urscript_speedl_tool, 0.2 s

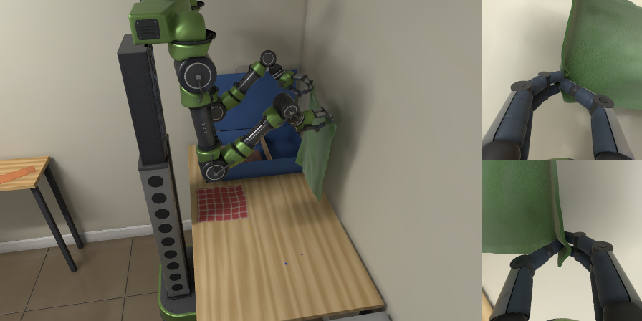R 340 658 1175, 91 18 38, 23 -97 -8, 0, tips 0 -5 142, 12 6 145, -12 7 144. L 301 623 1398, 84 13 -52, -11 99 7, 0, tips 0 5 142, 12 -6 144, -12 -8 145. Base. Camera 1963, -1 59 81, 100 1 0

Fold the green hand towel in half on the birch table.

speedl(in_tool([0.016, 0.056, -0.011, -0.02, -0.04, -0.27]), a=5) # right
rq_move(255) # right
set_thumb([0.000, 0.000, 0.000]) # right
set_index([0.000, 0.000, 0.000]) # right
set_middle([0.000, 0.000, 0.000]) # right
speedl(in_tool([-0.014, 0.001, -0.010, -0.02, 0.05, 0.01]), a=5) # left
rq_move(255) # left
set_thumb([0.000, 0.000, 0.000]) # left
set_index([0.000, 0.000, 0.000]) # left
set_middle([0.000, 0.000, 0.000]) # left
set_base([0.000, 0.000, 0.00])
